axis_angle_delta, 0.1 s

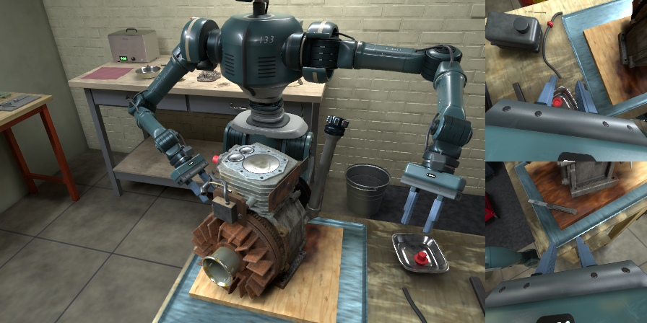R 401 -23 64, 13 72 -68, 98 -19 -1, 38. L 457 538 175, 52 -14 -84, -39 -92 -9, 36. Base. Camera 1128 456 697, -77 -38 -52, -42 91 -5

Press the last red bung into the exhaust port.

right position: 0.0 0.0 0.0
left position: -2.9 2.1 -3.3; rotation: -0.94 -0.16 0.30 3.3
base: 0.0 0.0 0.0
